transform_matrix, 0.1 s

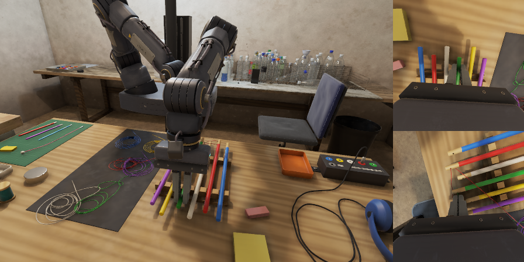R 430 212 28, 7 35 -94, 98 -21 0, 1. L 712 231 26, 17 0 -98, -2 -100 0, 9. Camera 1067 322 368, -89 -15 -44, -18 98 2
right matrix: 0.198 0.978 0.070 0.430 0.914 -0.210 0.347 0.212 0.354 -0.004 -0.935 0.028; gripper: 0.001
left matrix: 0.985 -0.015 0.174 0.712 -0.016 -1.000 0.002 0.231 0.174 -0.005 -0.985 0.026; gripper: 0.009

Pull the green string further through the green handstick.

right matrix: 0.236 0.968 0.090 0.425 0.903 -0.252 0.348 0.205 0.360 -0.001 -0.933 0.030; gripper: 0.005
left matrix: 0.985 -0.015 0.175 0.712 -0.016 -1.000 0.004 0.231 0.175 -0.006 -0.985 0.026; gripper: 0.007
